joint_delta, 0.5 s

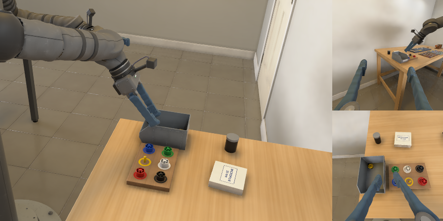R joints 96 37 -114 103 -147 73 62, 653 -185 116, 57 -5 -82, -4 -100 4, 35. L joints -24 44 6 124 118 -28 112, 474 247 154, 75 -66 -7, -66 -74 -12, 124. Camera 661 -1083 690, 3 85 -52, 100 2 8

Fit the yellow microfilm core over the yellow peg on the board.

R470342516331517554510500 L500500500500501499500500
